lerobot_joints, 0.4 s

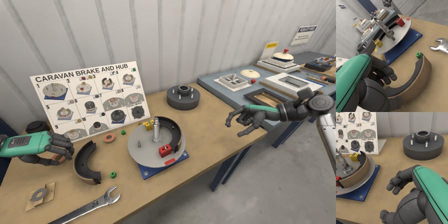R joints 11 40 24 106 91 -91 6, 435 -306 150, -21 68 -70, 96 28 -1, 39, tips 15 20 124, 23 74 126, 6 73 125, -10 40 66, -22 39 60. L joints 2 69 3 105 119 -69 -74, 428 294 89, 12 -28 -95, -22 93 -30, 31, tips 15 -24 125, 21 -70 126, 4 -70 125, -12 -71 121, -28 -72 110. Torso joints 230. Base. Head -8 32. Camera 151 -13 491, 76 -12 -64, -14 -99 2
{"right_j1.pos": 10.9, "right_j2.pos": 40.0, "right_j3.pos": 23.6, "right_j4.pos": 105.8, "right_j5.pos": 90.9, "right_j6.pos": -90.9, "right_j7.pos": 6.3, "right_grip.pos": 40, "right_thumb_x.pos": 15.1, "right_thumb_y.pos": 19.9, "right_thumb_z.pos": 124.4, "right_index_x.pos": 23.4, "right_index_y.pos": 73.7, "right_index_z.pos": 125.8, "right_middle_x.pos": 6.5, "right_middle_y.pos": 73.3, "right_middle_z.pos": 125.4, "right_ring_x.pos": -9.8, "right_ring_y.pos": 40.1, "right_ring_z.pos": 65.9, "right_little_x.pos": -21.6, "right_little_y.pos": 39.2, "right_little_z.pos": 59.7, "left_j1.pos": 2.4, "left_j2.pos": 68.5, "left_j3.pos": 3.1, "left_j4.pos": 104.5, "left_j5.pos": 119.0, "left_j6.pos": -68.6, "left_j7.pos": -74.0, "left_grip.pos": 32, "left_thumb_x.pos": 14.8, "left_thumb_y.pos": -23.8, "left_thumb_z.pos": 124.6, "left_index_x.pos": 21.0, "left_index_y.pos": -69.8, "left_index_z.pos": 125.7, "left_middle_x.pos": 4.1, "left_middle_y.pos": -70.1, "left_middle_z.pos": 125.5, "left_ring_x.pos": -12.2, "left_ring_y.pos": -70.7, "left_ring_z.pos": 121.2, "left_little_x.pos": -27.7, "left_little_y.pos": -72.0, "left_little_z.pos": 109.6, "t1.pos": 230.2, "forward.pos": 0.0, "left.pos": 0.0, "turn_left.pos": 0.0, "pan.pos": -8.3, "tilt.pos": 31.8}

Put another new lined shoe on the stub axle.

{"right_j1.pos": 10.9, "right_j2.pos": 40.0, "right_j3.pos": 23.6, "right_j4.pos": 105.8, "right_j5.pos": 90.9, "right_j6.pos": -90.9, "right_j7.pos": 6.3, "right_grip.pos": 40, "right_thumb_x.pos": 14.8, "right_thumb_y.pos": 19.4, "right_thumb_z.pos": 124.4, "right_index_x.pos": 23.4, "right_index_y.pos": 73.7, "right_index_z.pos": 125.8, "right_middle_x.pos": 6.4, "right_middle_y.pos": 73.0, "right_middle_z.pos": 125.3, "right_ring_x.pos": -9.8, "right_ring_y.pos": 40.1, "right_ring_z.pos": 65.8, "right_little_x.pos": -21.4, "right_little_y.pos": 38.9, "right_little_z.pos": 59.2, "left_j1.pos": 3.0, "left_j2.pos": 65.3, "left_j3.pos": -1.0, "left_j4.pos": 104.0, "left_j5.pos": 116.0, "left_j6.pos": -66.1, "left_j7.pos": -75.3, "left_grip.pos": 24, "left_thumb_x.pos": 15.3, "left_thumb_y.pos": -28.3, "left_thumb_z.pos": 123.6, "left_index_x.pos": 21.0, "left_index_y.pos": -64.7, "left_index_z.pos": 125.5, "left_middle_x.pos": 4.1, "left_middle_y.pos": -65.7, "left_middle_z.pos": 125.4, "left_ring_x.pos": -12.2, "left_ring_y.pos": -66.2, "left_ring_z.pos": 121.2, "left_little_x.pos": -27.7, "left_little_y.pos": -67.0, "left_little_z.pos": 109.6, "t1.pos": 230.2, "forward.pos": 0.0, "left.pos": 0.0, "turn_left.pos": 0.0, "pan.pos": -8.3, "tilt.pos": 31.8}
